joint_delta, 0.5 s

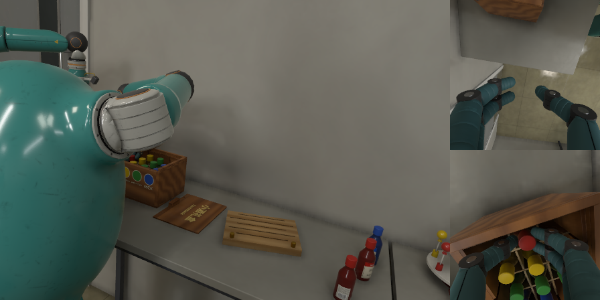R joints 110 7 -93 61 101 -75 90, 464 143 122, 9 -3 -100, 96 -25 9, 18, tips 0 -18 146, 12 16 147, -12 17 147. L joints 92 92 -67 114 -72 93 -129, 393 331 270, 0 -1 -100, -99 -12 0, 28, tips 0 23 145, 12 -22 147, -12 -22 146. Torso joints 478. Base. Camera -456 -618 541, 88 37 -29, 42 -90 12

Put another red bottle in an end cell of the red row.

R524530514532516480504507t500496500i500505500m500504500 L501500500501500500501501t500499500i500500500m500501500
